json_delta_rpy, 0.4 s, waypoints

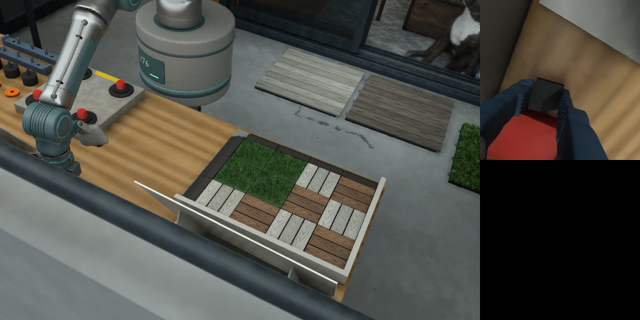R 677 358 32, -1 0 -100, -87 -48 1, 42. Base. Camera 963 1145 919, -55 -48 -68, -71 70 8

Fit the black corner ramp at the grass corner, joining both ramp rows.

{"arm": {"position": {"x": -51.3, "y": 5.6, "z": 79.5}, "rotation": {"roll": 0.5, "pitch": -1.3, "yaw": -0.8}, "grip": 0.36}, "base": {"forward": 0.0, "left": 0.1, "turn_left": 0.0}}
